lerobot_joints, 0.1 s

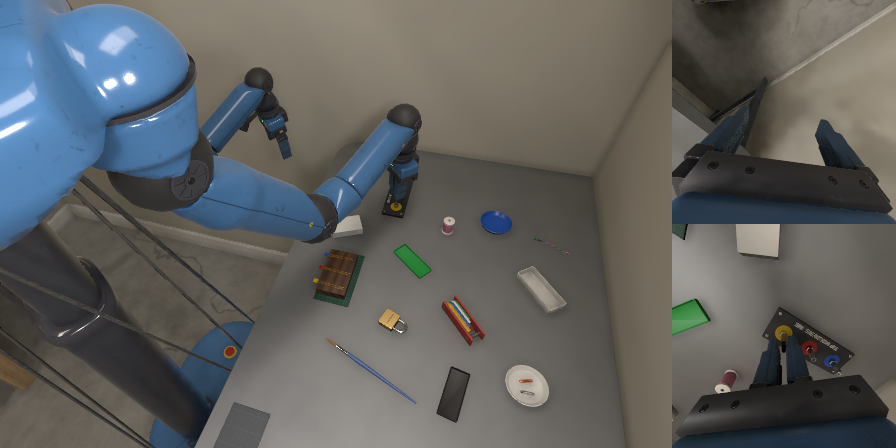R joints -7 31 74 0 -104 26, 608 -148 67, 0 0 -100, 32 95 0, 13. L joints 5 12 100 0 -105 -19, 526 254 57, 12 1 -99, 24 97 4, 94. Torso joints 728. Base. Camera -10 -620 834, 42 50 -76, 72 -69 -5
{"right_j1.pos": -7.1, "right_j2.pos": 30.6, "right_j3.pos": 73.6, "right_j4.pos": 0.3, "right_j5.pos": -104.4, "right_j6.pos": 25.8, "right_grip.pos": 14, "left_j1.pos": 4.9, "left_j2.pos": 12.0, "left_j3.pos": 99.8, "left_j4.pos": -0.2, "left_j5.pos": -104.8, "left_j6.pos": -18.7, "left_grip.pos": 100, "t1.pos": 728.3, "forward.pos": 0.0, "left.pos": 0.0, "turn_left.pos": 0.0}

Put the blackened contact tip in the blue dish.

{"right_j1.pos": -7.1, "right_j2.pos": 30.5, "right_j3.pos": 73.8, "right_j4.pos": 0.4, "right_j5.pos": -104.3, "right_j6.pos": 53.1, "right_grip.pos": 14, "left_j1.pos": 4.9, "left_j2.pos": 12.0, "left_j3.pos": 99.8, "left_j4.pos": -0.2, "left_j5.pos": -104.8, "left_j6.pos": -18.7, "left_grip.pos": 100, "t1.pos": 728.3, "forward.pos": 0.0, "left.pos": 0.0, "turn_left.pos": 0.0}
